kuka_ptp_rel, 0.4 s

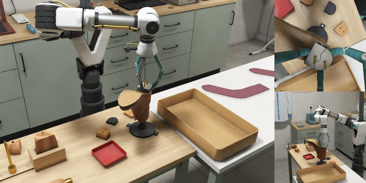R joints 119 16 -105 88 -66 84 123, 490 64 221, 0 0 -100, -57 82 0, 52, tips 0 -32 199, 28 16 199, -28 16 199. Torso joints 315. Camera 1449 -531 862, -74 43 -51, 49 87 1

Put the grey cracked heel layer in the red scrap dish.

PTP_REL {A1 1.14, A2 -0.12, A3 0.80, A4 -0.87, A5 1.07, A6 1.47, A7 -0.45}
GRIP(35.8)
SET_thumb({thumb_x 0.0, thumb_y 5.6, thumb_z -2.1})
SET_index({index_x -7.7, index_y -3.8, index_z -3.2})
SET_middle({middle_x 5.9, middle_y -3.9, middle_z -1.8})
